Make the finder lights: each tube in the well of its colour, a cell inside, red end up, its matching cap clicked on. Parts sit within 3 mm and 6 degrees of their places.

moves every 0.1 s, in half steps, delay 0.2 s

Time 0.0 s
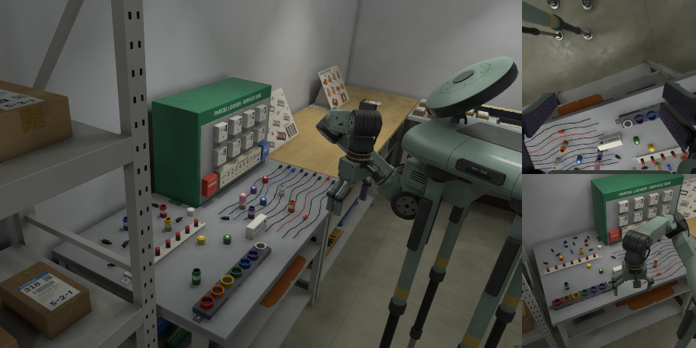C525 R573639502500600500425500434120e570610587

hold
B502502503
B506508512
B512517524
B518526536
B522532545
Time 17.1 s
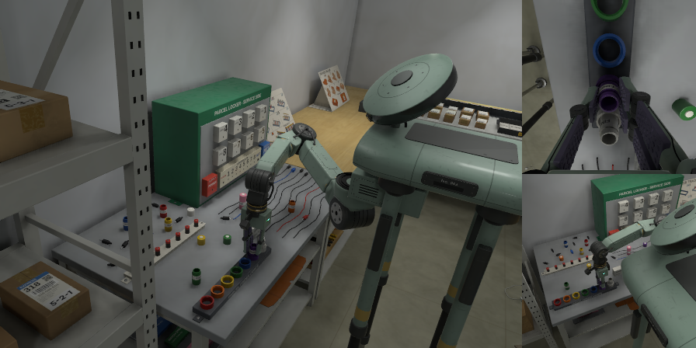C525 R509698526500600500412500547025e546632608

hold
hold
hold
hold
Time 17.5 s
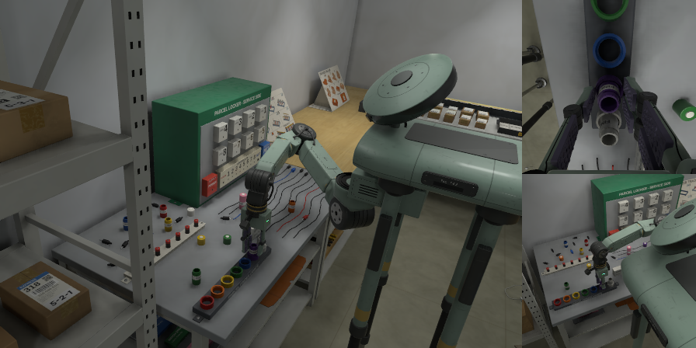C525 R509698526500600500412500547038e546632608

R500482500
R500450500
R482438507498504502500
R450450515497510504500
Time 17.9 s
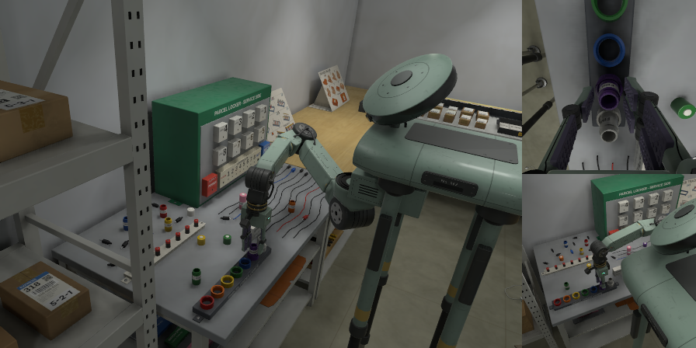C525 R509693526500600500412500547039e547630608

R422468524495514505506
R405482529495518507500
R398488532495520507500
R397492532494520509500
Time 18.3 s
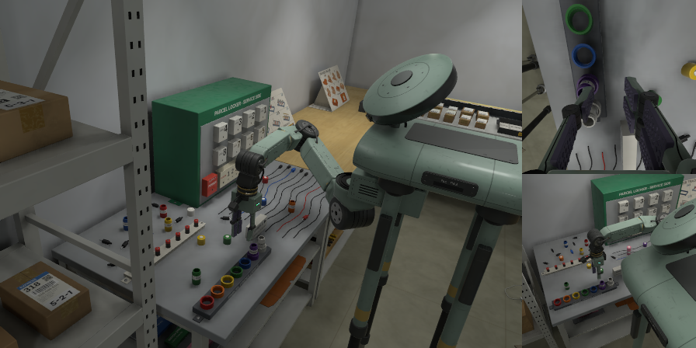C525 R494685530497600497417499555043e547629607

R397494532494520509500
R395496531494522509500
R395498531494522511500
R395500531494522511500
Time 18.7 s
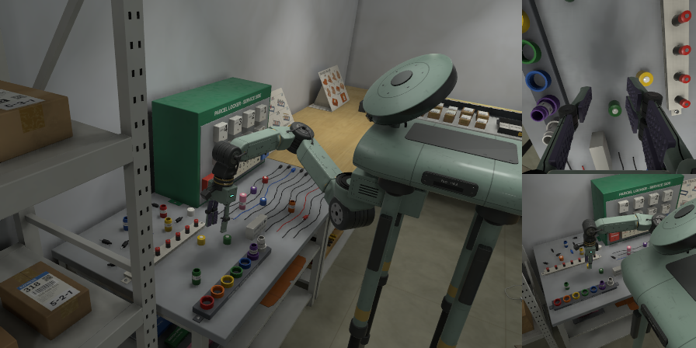C525 R472683537491599493426498567044e542631605

R397500532494520511500
R397500530494520509500
R395502531494520509500
R395504531494522511500
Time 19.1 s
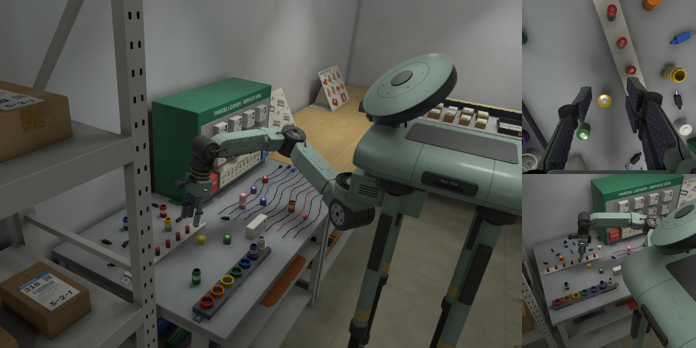C525 R450683544484598490437497578045e534633602

R397506532494520511500
R397504532494520511500
R393506531494522511500
R397510530494522509500
